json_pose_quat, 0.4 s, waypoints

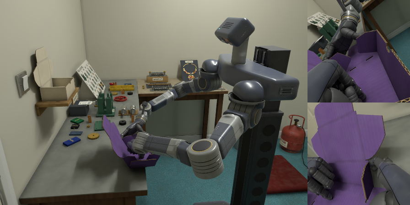R 483 -82 836, -24 86 -46, 97 25 -3, 96, tips 15 -37 106, 21 130 107, 4 130 108, -12 131 105, -31 125 83. L 474 27 814, 4 -25 -97, -16 95 -25, 0, tips 21 -44 80, 17 -49 125, 6 -43 75, -10 -41 66, -22 -39 60. Base. Camera 492 1001 1466, -8 -93 -36, -100 9 0
{"right": {"position": [0.483, -0.082, 0.836], "rotation": [0.420, -0.530, -0.669, -0.308], "gripper": 0.096, "thumb": [0.015, -0.037, 0.106], "index": [0.021, 0.130, 0.107], "middle": [0.004, 0.130, 0.108], "ring": [-0.012, 0.131, 0.105], "little": [-0.031, 0.125, 0.083]}, "left": {"position": [0.474, 0.027, 0.814], "rotation": [0.009, -0.081, 0.989, -0.127], "gripper": 0.000, "thumb": [0.021, -0.044, 0.080], "index": [0.017, -0.049, 0.125], "middle": [0.006, -0.043, 0.075], "ring": [-0.010, -0.041, 0.066], "little": [-0.022, -0.039, 0.060]}, "base": [0.000, 0.000, 0.000]}

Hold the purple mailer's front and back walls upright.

{"right": {"position": [0.471, -0.065, 0.830], "rotation": [0.357, -0.567, -0.636, -0.382], "index": [0.021, 0.129, 0.107], "middle": [0.004, 0.131, 0.108], "ring": [-0.012, 0.130, 0.105], "little": [-0.031, 0.124, 0.084]}, "left": {"position": [0.474, 0.027, 0.802], "rotation": [0.008, -0.074, 0.990, -0.116], "index": [0.014, -0.063, 0.128], "ring": [-0.010, -0.040, 0.067]}}
